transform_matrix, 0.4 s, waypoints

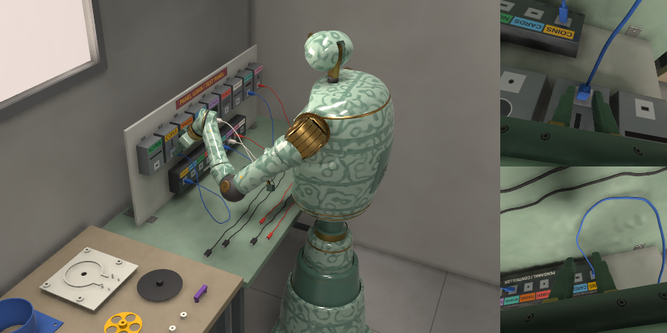R 368 49 125, 65 -2 -76, 3 100 -1, 26. L 591 114 262, 64 -2 -76, 2 100 0, 26. Base. Camera -438 1663 1290, 36 -78 -51, -90 -43 0
right matrix: -0.760 0.029 0.650 0.368 0.019 1.000 -0.023 0.049 -0.650 -0.005 -0.760 0.125; gripper: 0.026
left matrix: -0.765 0.024 0.644 0.591 0.018 1.000 -0.016 0.114 -0.644 -0.001 -0.765 0.262; gripper: 0.026
base: 0.000 0.000 0.000

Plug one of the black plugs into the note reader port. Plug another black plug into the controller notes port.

right matrix: -0.721 0.319 0.616 0.364 0.236 0.948 -0.215 -0.027 -0.652 -0.010 -0.758 0.114
left matrix: -0.755 -0.162 0.636 0.503 -0.124 0.987 0.105 0.119 -0.644 0.000 -0.765 0.279
